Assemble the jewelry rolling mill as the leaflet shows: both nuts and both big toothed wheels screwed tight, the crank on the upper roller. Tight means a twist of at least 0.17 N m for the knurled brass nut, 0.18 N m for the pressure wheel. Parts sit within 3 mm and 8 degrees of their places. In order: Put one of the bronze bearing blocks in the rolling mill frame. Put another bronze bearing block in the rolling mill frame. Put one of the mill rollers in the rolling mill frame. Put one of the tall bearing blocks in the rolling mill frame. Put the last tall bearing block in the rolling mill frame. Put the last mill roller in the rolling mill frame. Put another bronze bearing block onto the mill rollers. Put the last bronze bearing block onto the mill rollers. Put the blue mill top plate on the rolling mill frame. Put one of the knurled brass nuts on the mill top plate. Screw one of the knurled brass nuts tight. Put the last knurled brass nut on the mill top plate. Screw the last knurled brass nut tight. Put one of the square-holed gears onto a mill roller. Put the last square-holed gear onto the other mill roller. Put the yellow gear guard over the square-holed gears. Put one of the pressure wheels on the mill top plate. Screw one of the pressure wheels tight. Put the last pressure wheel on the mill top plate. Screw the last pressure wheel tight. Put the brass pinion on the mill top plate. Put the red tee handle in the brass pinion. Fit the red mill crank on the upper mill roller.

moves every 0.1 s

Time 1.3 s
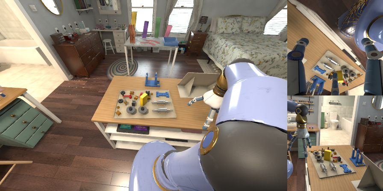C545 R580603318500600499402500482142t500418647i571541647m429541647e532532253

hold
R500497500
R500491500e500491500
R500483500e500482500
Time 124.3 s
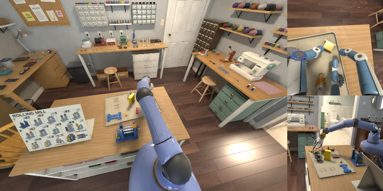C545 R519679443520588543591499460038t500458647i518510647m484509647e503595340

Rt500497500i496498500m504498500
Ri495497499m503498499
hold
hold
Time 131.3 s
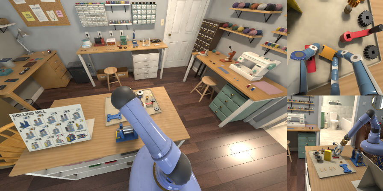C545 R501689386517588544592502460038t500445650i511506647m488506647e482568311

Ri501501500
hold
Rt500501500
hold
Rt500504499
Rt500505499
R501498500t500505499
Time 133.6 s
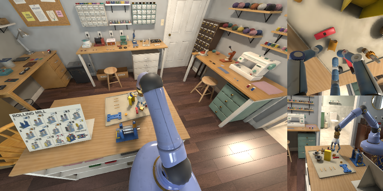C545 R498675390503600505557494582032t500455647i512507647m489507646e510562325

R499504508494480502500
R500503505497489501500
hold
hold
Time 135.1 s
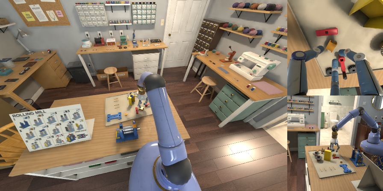C545 R498676392501600500541500591037t500459647i517509647m483509646e513565329

R500517499
R500523499
R499522500500500501500
R499517498
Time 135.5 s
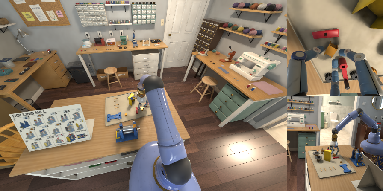C545 R498684392501600499541500591037t500459647i517509647m483509646e512570332

R499510497
R499504497
hold
R500500500
hold
Rt500509500
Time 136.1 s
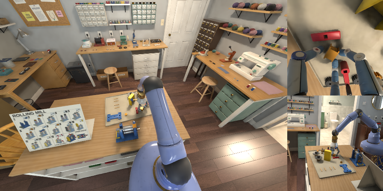C545 R498688391500600500541500591037t500459647i517509647m483509646e512571332

Rt500504502
Rt500504502
Rt500505502
Rt500507500
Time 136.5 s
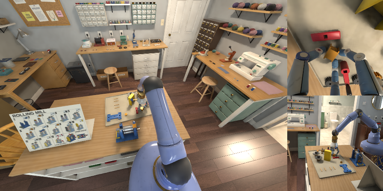C545 R498688391500600500541500591033t500465649i517509647m483509646e512571332

Rt500508500
Rt500509499
Rt500509499
Ri499499500
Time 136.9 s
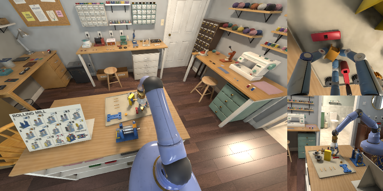C545 R498688391500600500541500591030t500471649i517511647m483511647e512571332

Ri499498499m501498500
Ri499496499m501496501
Ri499494498m501494500
Ri499493498m501493499
R500498500
R500488499
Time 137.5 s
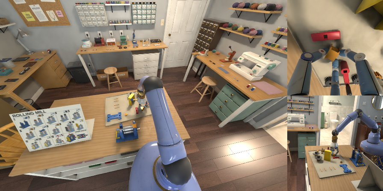C545 R498688391500600500541500591029t500471650i517510646m483510647e512571332

R500476499
R500471499
R500472500
R500482500
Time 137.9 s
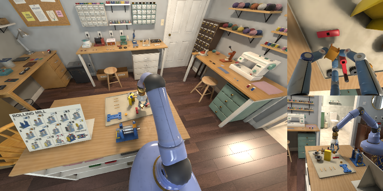C545 R498677391500600500541500591029t500471650i517509646m483509647e513565328

hold
hold
hold
R497488494500502500500
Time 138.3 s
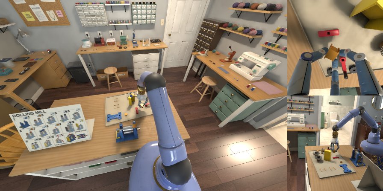C545 R498675391500600500541500591029t500471650i517509646m483509647e513564328

R493476487500504500500
R486470474501509501500
R479469461501516501500
R474471452501522502500
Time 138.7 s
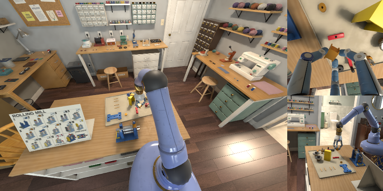C545 R492664380499600502554499584029t500471650i517509646m483509647e511553316

R472477448501525502500
R471482446501527502500
R470485445500528502500
R470487444500528503500
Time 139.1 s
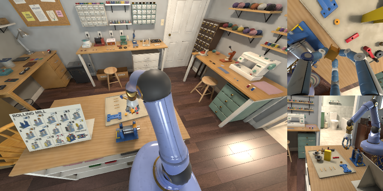C545 R480656358497600505582499557029t500470650i517509646m483509647e509542297

R470491444500527503500
R470495445500524503500
R472500448500519502500
R479507459500512502500
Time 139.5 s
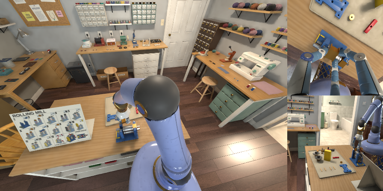C545 R468653337495600508596502528029t500470650i517509646m483509647e509537282

R486511473499507501500
R493508487
hold
hold
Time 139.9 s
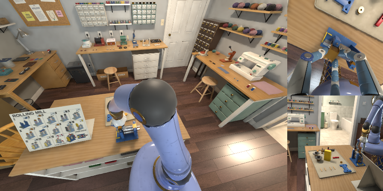C545 R463657327495600508598503519029t500470650i517509646m483509647e507537280

hold
hold
R500501501500499501500
R501503501
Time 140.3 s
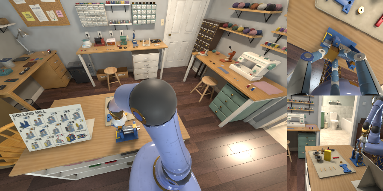C545 R463657327495600508598503519029t500470650i517509646m483509647e507537281

R501504501
R500505500
R500503498
R501502498
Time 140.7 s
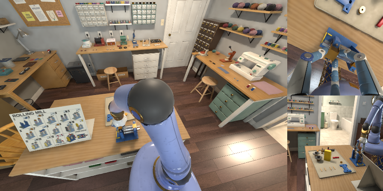C545 R463659327494600508598504520029t500470650i517509646m483509647e506538281

R501502499498500500500
R500503501494500499500
R499503503492500499500
R499503504492500499500
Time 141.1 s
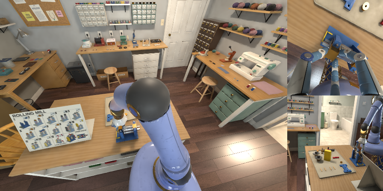C545 R463660327496600501598504520029t500470650i517509646m483509647e504539284

R500502502495500500500
R500500501498500500500
R500499500
hold
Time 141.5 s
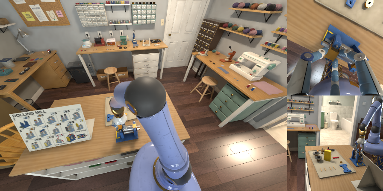C545 R463661327496600496598504520029t500470650i517509646m483509647e503540287

hold
hold
R500502500
R500505500
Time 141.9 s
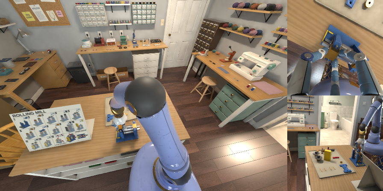C545 R463661327496600496598504520029t500470650i517509646m483509647e503540287

R500506500
R500505500
hold
hold
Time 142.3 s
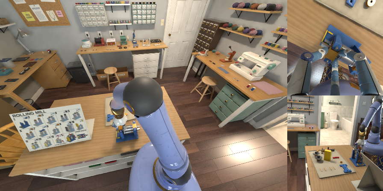C545 R463664327496600496598504520029t500470650i517509646m483509647e502541288

Ri500501501m500501499
R500500500m499502499
Rt500494499m498503499
Rt500495499i500498500m499500499
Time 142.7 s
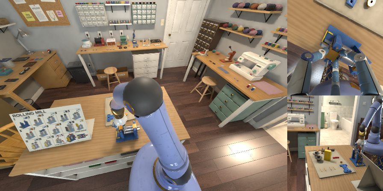C545 R463664327496600496598504520030t500472650i517512647m483512647e502541288

Rt500496498i499496499m500497499
Rt500493500i499495499
R500500500t500490500i499495498m501498500
Rt500489501i498495498
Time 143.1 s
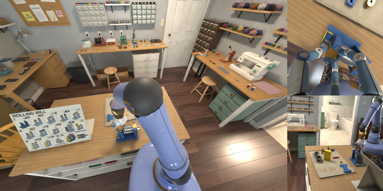C545 R463664327496600496598504519035t500462649i517509647m482510646e502541288

Rt500490500i499496498m501500501
Ri499497498
Ri499498499
Ri500499500
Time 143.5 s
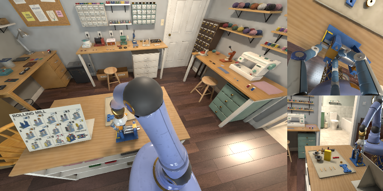C545 R463664327496600496598504519041t500452649i516509646m483510647e502541288

Rt500499500i500500501m501499500
Ri500501501m501499499
hold
Ri501501501m502498499
R501498501i501500500
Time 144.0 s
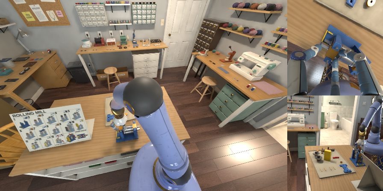C545 R463664327496600496598504520042t500452649i516510647m484510646e502541288

R502495501i501499500
R502490501i500499500m500499500
R499484504500497501500t500503499m499501500
R490481515501489501500t500505499i499500500
